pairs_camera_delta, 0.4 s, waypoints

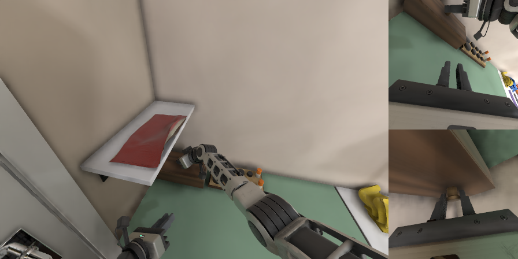R -61 146 716, -52 29 80, -70 41 -59, 29. L -86 295 495, 45 -15 88, 84 -27 -47, 15. Base. Head 0 34. Camera 615, 0 -83 -56

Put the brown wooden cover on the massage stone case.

R: position x=+3 y=-24 z=-18 rotation rx=+0.0 ry=-0.1 rz=-0.1 grip=-28 | L: rotation rx=-0.1 ry=+0.0 rz=+0.0 | head pan=+0.2 tilt=+0.0
